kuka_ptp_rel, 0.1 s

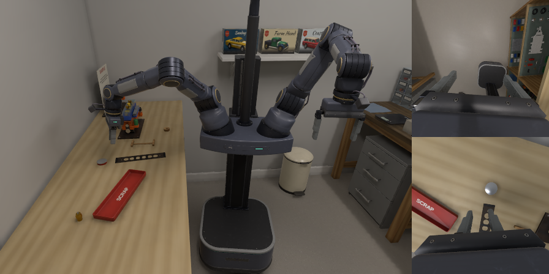R joints 10 50 -93 97 67 63 -55, 249 -629 137, 12 -15 -98, -85 -52 -3, 35. L joints -7 22 0 78 -20 83 10, 495 237 321, 0 0 -100, 0 -100 0, 110. Torso joints 573. Base. Camera 1243 -130 697, -88 -6 -47, -7 100 1

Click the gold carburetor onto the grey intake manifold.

R: PTP_REL {A1 -1.36, A2 1.59, A3 0.62, A4 -1.33, A5 1.00, A6 -0.70, A7 1.77}
L: PTP_REL {A1 0.00, A2 -0.02, A3 0.00, A4 -0.05, A5 0.01, A6 0.06, A7 -0.02}
